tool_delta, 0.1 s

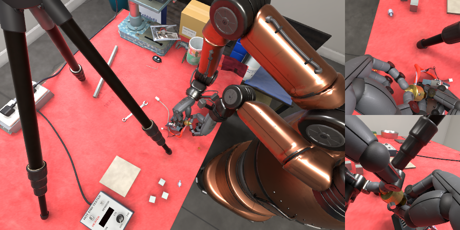R 80 646 243, 8 71 -70, -95 -16 -27, 0, tips 13 40 102, 19 37 103, 4 37 102, -8 37 47. L 105 610 240, -58 69 43, -9 -58 81, 1, tips 16 -29 91, 17 -46 92, 5 -38 53, -8 -36 48. Camera 1466, 6 91 41, 100 -6 0

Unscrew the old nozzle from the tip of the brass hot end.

R500500501500500500500t508529480i490477483m499490492r500499500 L501502500501500447499t500488493i500510494m500501501r500500500
